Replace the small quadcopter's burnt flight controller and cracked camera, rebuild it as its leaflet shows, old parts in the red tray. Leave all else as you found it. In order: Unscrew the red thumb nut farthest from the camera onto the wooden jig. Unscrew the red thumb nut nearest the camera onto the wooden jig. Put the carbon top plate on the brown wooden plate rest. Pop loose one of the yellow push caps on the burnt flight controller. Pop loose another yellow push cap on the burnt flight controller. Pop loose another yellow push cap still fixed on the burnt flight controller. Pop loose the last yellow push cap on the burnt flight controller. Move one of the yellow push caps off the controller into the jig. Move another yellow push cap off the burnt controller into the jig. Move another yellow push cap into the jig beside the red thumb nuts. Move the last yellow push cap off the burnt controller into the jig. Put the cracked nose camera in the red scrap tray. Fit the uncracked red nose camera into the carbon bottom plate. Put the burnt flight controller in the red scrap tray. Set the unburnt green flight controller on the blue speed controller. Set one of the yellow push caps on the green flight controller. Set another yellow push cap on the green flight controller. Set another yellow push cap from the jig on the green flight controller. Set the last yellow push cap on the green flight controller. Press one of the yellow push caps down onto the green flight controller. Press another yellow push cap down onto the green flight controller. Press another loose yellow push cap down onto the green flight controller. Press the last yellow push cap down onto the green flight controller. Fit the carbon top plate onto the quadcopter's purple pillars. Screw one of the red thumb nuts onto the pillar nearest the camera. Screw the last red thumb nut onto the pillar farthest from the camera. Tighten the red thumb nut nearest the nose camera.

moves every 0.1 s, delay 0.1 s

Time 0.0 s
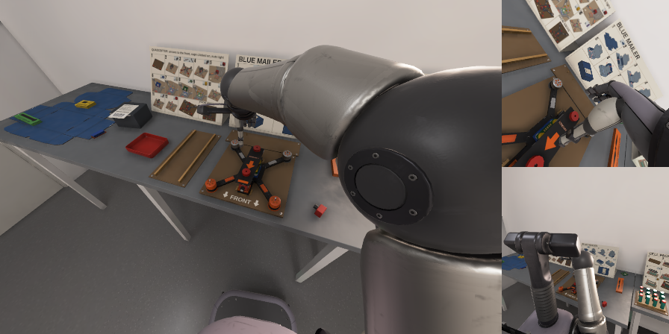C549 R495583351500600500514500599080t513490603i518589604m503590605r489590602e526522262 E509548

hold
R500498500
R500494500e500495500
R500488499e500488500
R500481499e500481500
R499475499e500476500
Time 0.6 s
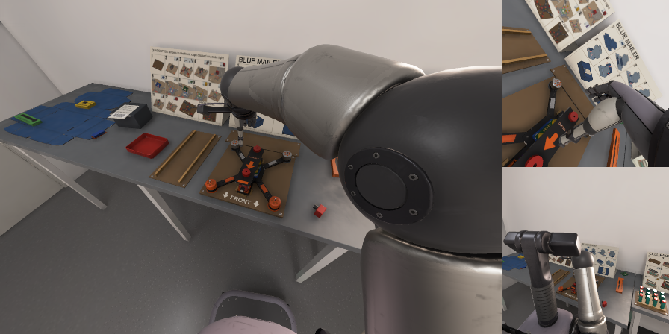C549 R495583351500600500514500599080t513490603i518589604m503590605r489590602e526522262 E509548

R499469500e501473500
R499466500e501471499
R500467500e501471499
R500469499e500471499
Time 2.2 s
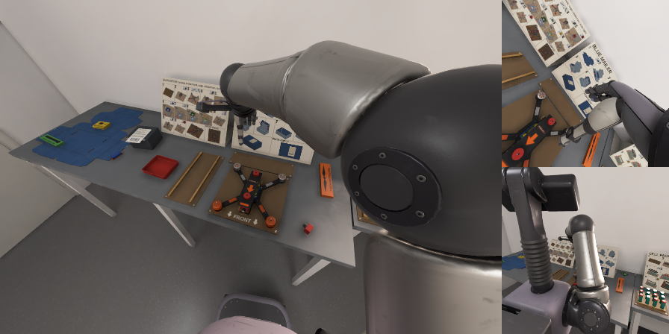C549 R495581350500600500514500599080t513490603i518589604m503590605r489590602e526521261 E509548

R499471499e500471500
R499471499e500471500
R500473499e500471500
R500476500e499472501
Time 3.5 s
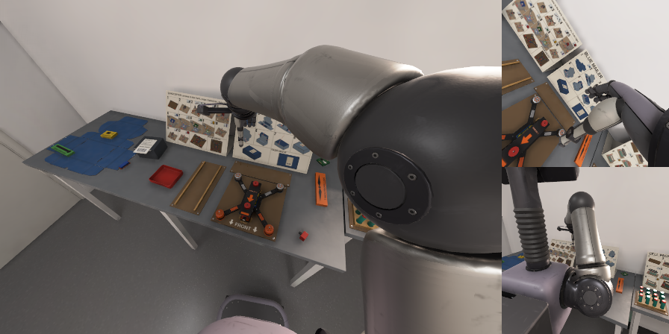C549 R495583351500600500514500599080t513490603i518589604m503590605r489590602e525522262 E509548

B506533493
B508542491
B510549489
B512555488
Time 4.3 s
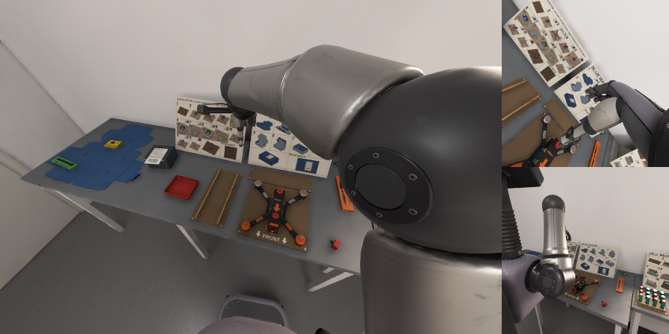C549 R495583351500600500514500599080t513490603i518589604m503590605r489590602e525522262 E509548

B514569485
B514567485
B514564486
B513559487
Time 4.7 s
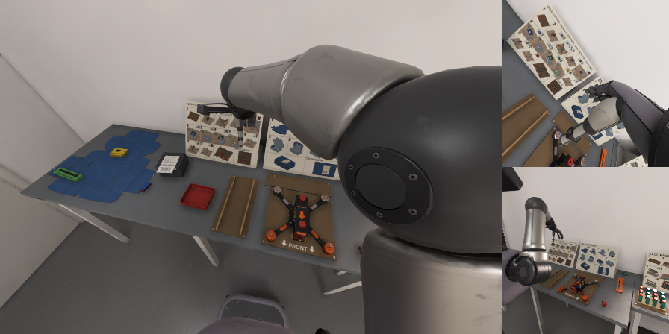C549 R495583351500600500514500599080t513490603i518589604m503590605r489590602e526522262 E509548

B511554488
B509547490
B508539491
B506530493
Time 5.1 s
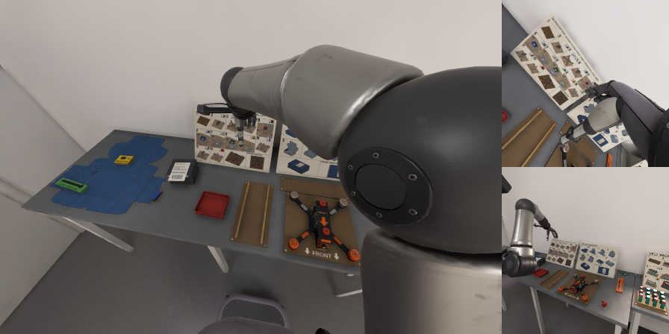C549 R495583351500600500514500599080t513490603i518589604m503590605r489590602e526522261 E509548

B504521495
B502512498
hold
hold
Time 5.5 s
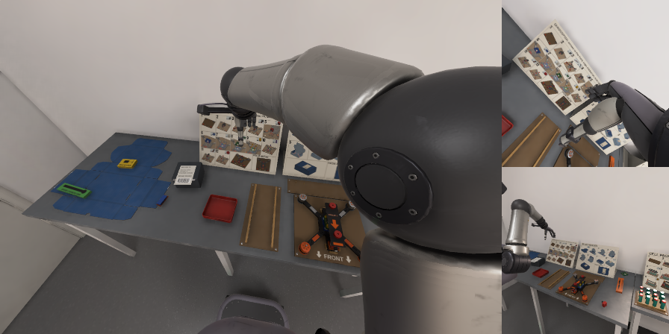C549 R495583351500600500514500599080t513490603i518589604m503590605r489590602e526522261 E509548

hold
hold
hold
E498500
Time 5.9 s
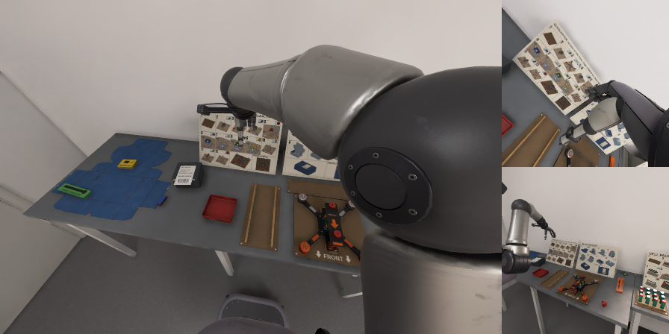C549 R495583351500600500514500599080t513490603i518589604m503590605r489590602e525522262 E509548

E481504
E452511
E421518
E401523
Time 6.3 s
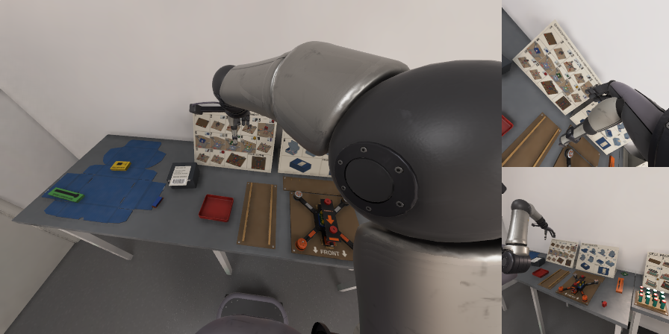C549 R487582350500600500508500600080t513490603i518589604m503590605r489590602e523521263 E505549

E402523
E423518
hold
hold
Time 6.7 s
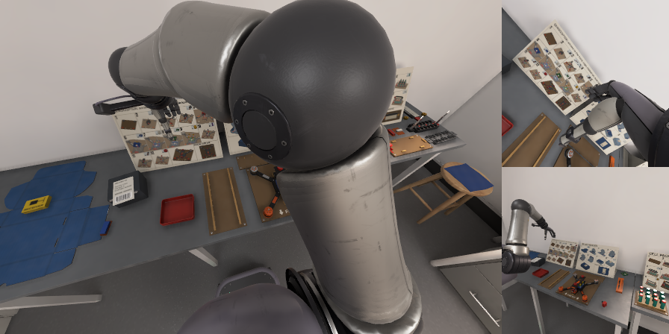C555 R440580336500600500469500595080t513490603i518589604m503590605r489590602e507519270 E482554

hold
hold
hold
hold
hold
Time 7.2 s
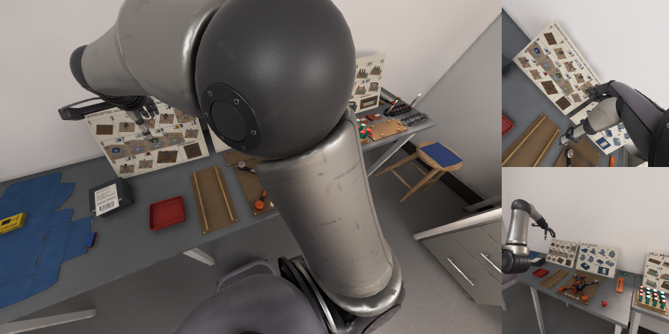C556 R432580331500600500462500592080t513490603i518589604m503590605r489590602e504519270 E478555

hold
Rr500495501
Ri501500500m501500500r500472498
Ri502500500m502500500r501448478
Rr502454460
Rr500476459
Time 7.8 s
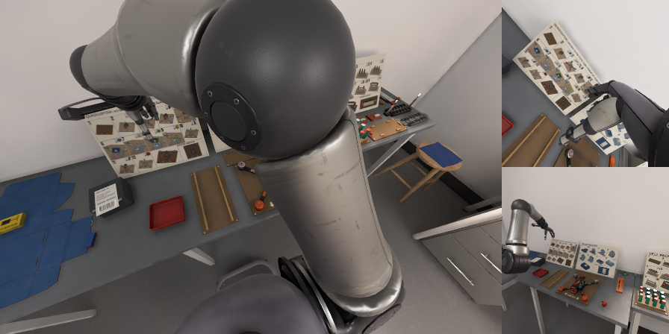C556 R432580331500600500462500593080t513490603i519589604m505590605r491546590e504519270 E478555

Rr501494478
Rr501499493
Rr501500496
hold
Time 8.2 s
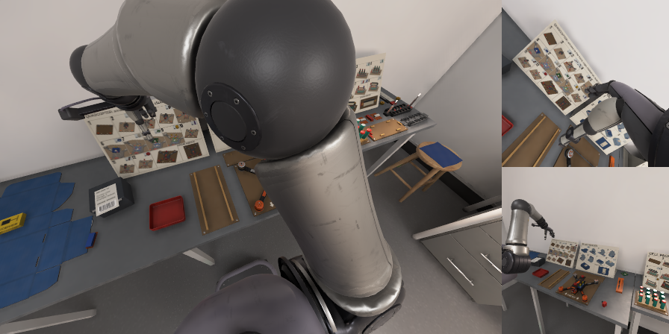C556 R432580331500600500462500592080t513489603i520589604m505590605r492533559e504519270 E478555

R501501500499499502500
R503504501496497504500e507498504
R505508503493495509500e512497508
R508511506491493514500e518496512
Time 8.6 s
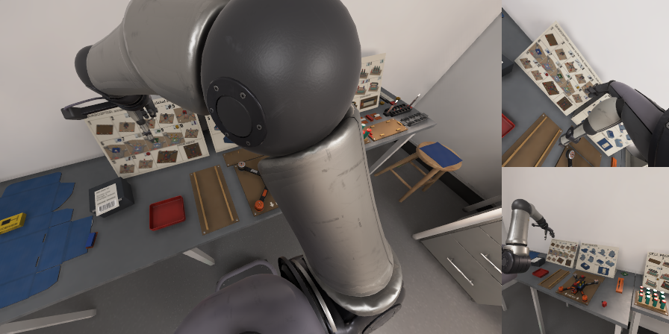C556 R433581332498600498460501592080t513489603i520589604m505590605r492534556e505519271 E478555

R512511510491493520500e526496516
R518511516492495525500e533496519
R526510525495500529500e539497521
R537510535500508530500e543498523
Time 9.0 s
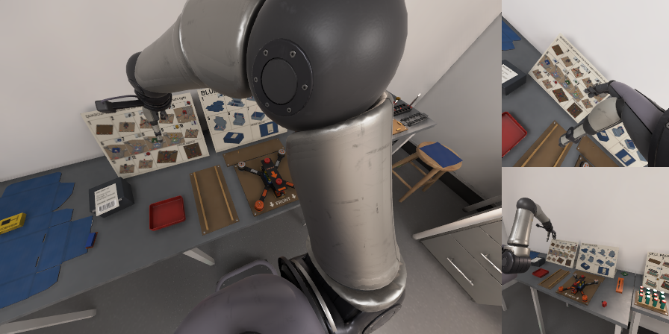C556 R436584334477597487454501589080t513489603i520589604m505590605r492534556e511517275 E478555

R553514545505517529500e547501524
R571522550508527523500e551504524
R592534550509536514500e552507522
R611548543506543502500e552510520
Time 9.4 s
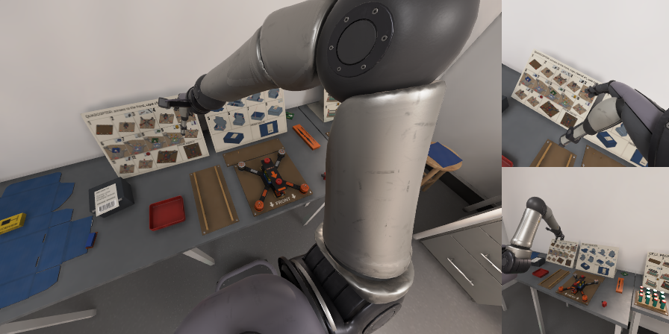C556 R450588348448585497471486595080t513489603i520589604m505590605r492534556e525517282 E478555

R624562526501546490500e550513518
R629571504494545480500e547515515
R626575480487541474500e542515512
R616571461482535471500e537515510
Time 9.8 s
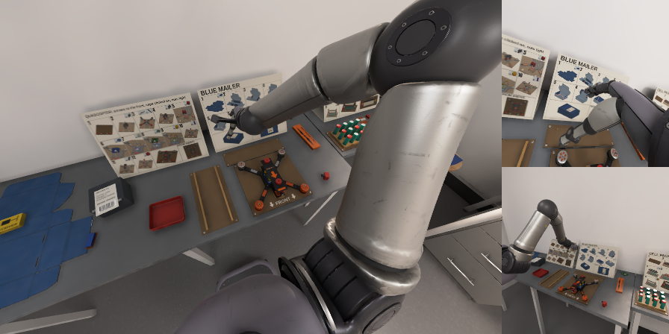C556 R488607358459589521516484597080t513489603i520589604m505590605r492534556e542521289 E478555

R599561449479528471500e530514507
R578548447478521474500e524512506
R555534453481514480500e517509504
R534520467486508487500e510506502
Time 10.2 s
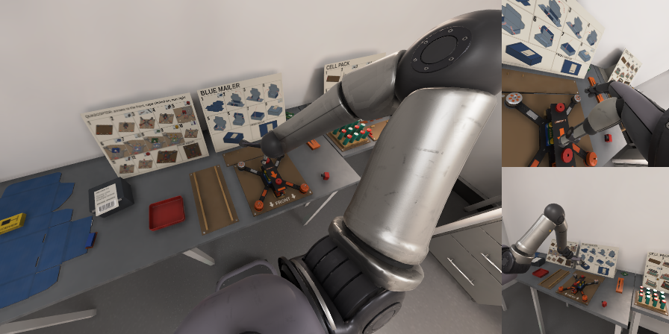C556 R519626344491599509542496591080t513489603i520589604m505590605r492534556e553526292 E478555

hold
R506503492497502497500
hold
hold
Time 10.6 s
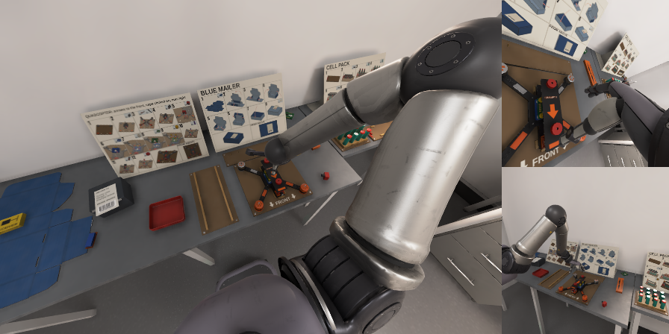C556 R526630337500600500547500588080t513489603i520589604m505590605r492534556e555527292 E478555

hold
hold
hold
R498499500
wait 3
R498500501500509500500t500505501i500491501m500494500
R498502504500519500500t500512501i500485501m500488500
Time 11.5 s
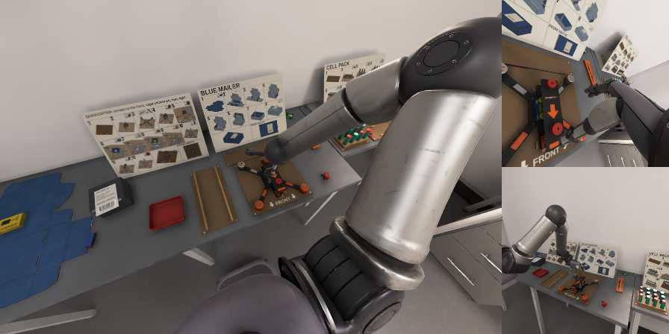C556 R526630337500600500547500588080t513490603i520588604m505589605r492534556e555527292 E478555

R497504508500532499500t500512501i500487500m500488500
R495506511500543499500t500512500i500489500m500488500
R494508514500555499500t500511500i500495500m500489500
R493510515500565500500t500505500i500495500m500495500
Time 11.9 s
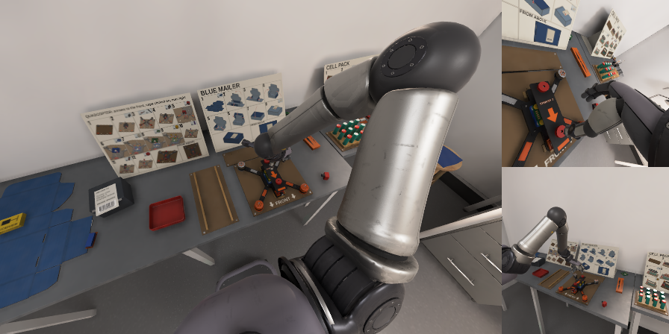C556 R525631340500600500574500567055t513504605i520571605m505574605r492534556e549529296 E478555

R492511516500572500500t500505500m500496500
R491512517500575500500t501513499i500493500m500494499r500500499
R491512517500576500500t500502500i500499500m500498500
R491512517500577500500t501514497i500493499m500492498r500500499
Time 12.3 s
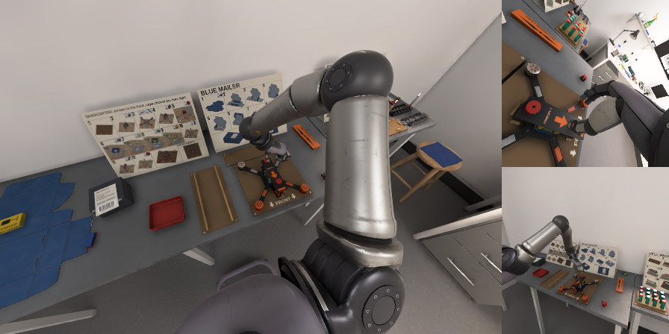C556 R524635346500600500600500497038t513515604i520565605m505567605r492534555e539539305 E478555

R491512518500577500500t499496500i500502500m500501500r499500500
R491512518501577500500
R491512518501576500500t499492501m500504501r500500501e503556517
R492511518501574500500e513555512
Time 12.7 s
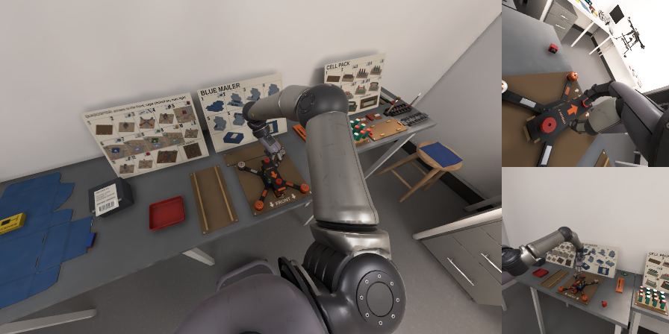C556 R521639352501600500565499424040t512514604i520566605m505566605r491534555e534554313 E478555

R494510517500567500500e519552508
R497508514500559500500e520543505
R499508511500547500500e518533502
R499508507500535500500e514523500
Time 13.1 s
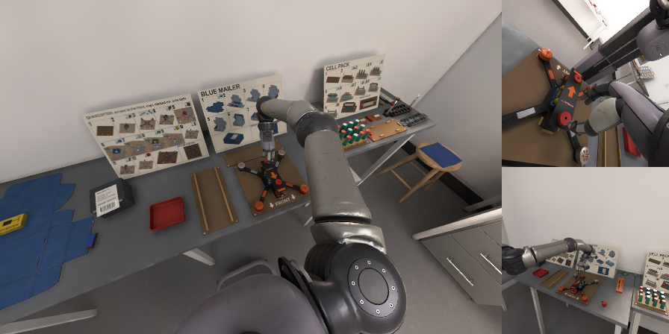C556 R519643357500600500500500400043t512511604i520567605m505567605r492534556e538571316 E478555

R499505505501521500500e509514501
R499503502
hold
hold
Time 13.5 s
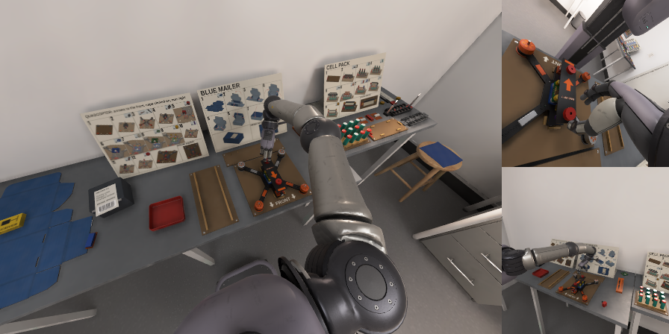C556 R519644359500600500476500403043t512511604i520567605m505567605r492534556e541576316 E478555

hold
R500499499500500500500
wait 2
R497508497t500504500i500497500m500496500
R496517496500499500500t501505500i500498500m500498500r500500499
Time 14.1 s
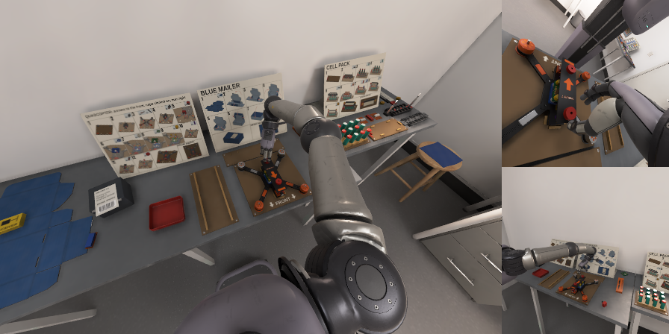C556 R519645359500600500476500403043t512512604i520567605m505567605r492534556e542577316 E478555

R496523496t500503500i500497500m500497500
R497524497t500505500i500497500m500498500
R498517498t500502500i500497500m500497500
Rt500504500i500495500m500495500
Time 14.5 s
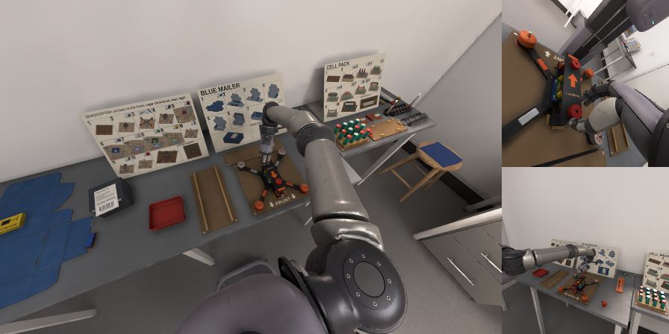C556 R518651358500600500477500403034t513517604i520563605m505563605r492534555e540580316 E478555

Rt500504500i500495500m500495500r500500501
Rt500504500i500495500m500495500
Rt500504500i500495500m500495500
Rt500499500i500495500m500495500
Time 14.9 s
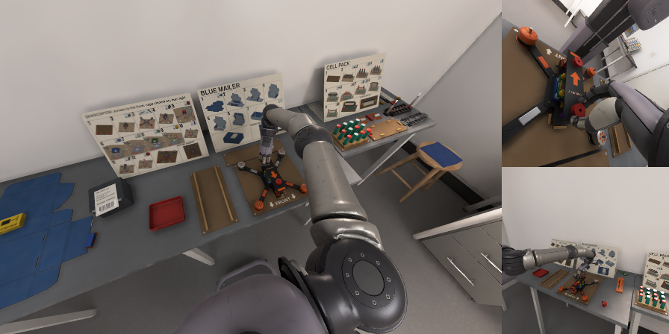C556 R518653358500600500477500403024t513520605i520557605m505557605r492534556e539582316 E478555

Rt500499500i500495500m500495500
Ri500495500m500495500
Ri500500499m500495500
Rt500505499i500497499m500498499r500500499
Rt501513497i499494498m500496497r500500498
Rt501515496i499492498m500495497r500500497
